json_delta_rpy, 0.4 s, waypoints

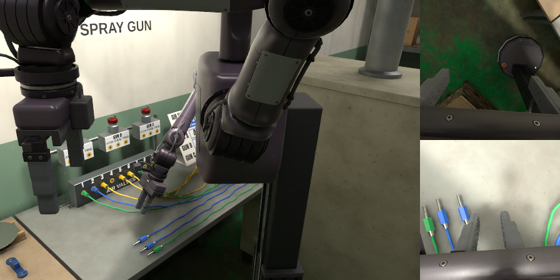R 325 -277 100, 43 25 -87, 50 -86 0, 28. L 331 390 605, 0 0 -100, 0 -100 0, 110. Base. Camera 170 815 846, -8 -91 -40, -100 7 3

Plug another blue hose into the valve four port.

{"right": {"position": {"x": -30.2, "y": 34.1, "z": -21.8}, "rotation": {"roll": -0.1, "pitch": 0.1, "yaw": 13.9}}, "left": {"position": {"x": 0.2, "y": -0.1, "z": 0.0}, "rotation": {"roll": 0.0, "pitch": 0.1, "yaw": 0.0}}}
